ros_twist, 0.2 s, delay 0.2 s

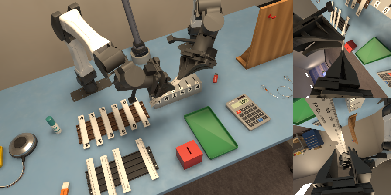R 418 -62 204, 8 94 -32, -98 14 16, 36. L 423 -24 223, 39 -68 -63, -1 68 -74, 1. Camera 909 -316 781, -63 21 -75, 45 88 -13

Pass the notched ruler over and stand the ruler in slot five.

right_twist: {linear: {x: 0.011, y: -0.076, z: 0.032}, angular: {x: -0.12, y: -0.05, z: -0.01}}
right_gripper: {position: 0.056}
left_twist: {linear: {x: -0.005, y: 0.003, z: -0.010}, angular: {x: 0.07, y: 0.01, z: 0.02}}
left_gripper: {position: 0.000}
